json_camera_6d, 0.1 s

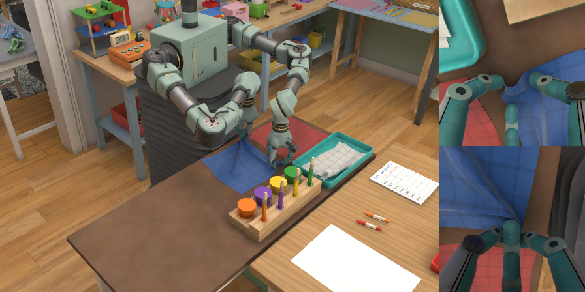R 105 -39 1700, 1 81 58, -23 -57 79, 9, tips 0 -5 144, 0 9 142, 21 -13 130. L 220 59 1611, 2 82 58, -51 51 -70, 41, tips 0 33 146, 19 -9 147, -27 -16 146. Base. Camera 1009, -1 -81 -59
{"right": {"position": [0.105, -0.039, 1.700], "rotation": [-0.973, 0.144, -0.182, -0.232, -0.566, 0.791], "gripper": 0.009, "thumb": [0.000, -0.005, 0.144], "index": [0.000, 0.009, 0.142], "middle": [0.021, -0.013, 0.130]}, "left": {"position": [0.220, 0.059, 1.611], "rotation": [0.862, 0.279, -0.423, -0.507, 0.506, -0.698], "gripper": 0.041, "thumb": [0.000, 0.033, 0.146], "index": [0.019, -0.009, 0.147], "middle": [-0.027, -0.016, 0.146]}, "base": [0.000, 0.000, 0.000]}

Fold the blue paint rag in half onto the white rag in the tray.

{"right": {"position": [0.105, -0.039, 1.700], "rotation": [-0.973, 0.144, -0.183, -0.232, -0.566, 0.791], "gripper": 0.018, "thumb": [0.000, 0.010, 0.134], "index": [-0.014, -0.008, 0.128], "middle": [0.021, -0.013, 0.129]}, "left": {"position": [0.216, 0.060, 1.616], "rotation": [0.861, 0.286, -0.420, -0.508, 0.508, -0.696], "gripper": 0.038, "thumb": [0.000, 0.033, 0.146], "index": [0.012, -0.007, 0.146], "middle": [-0.030, -0.018, 0.146]}, "base": [0.000, 0.000, 0.000]}
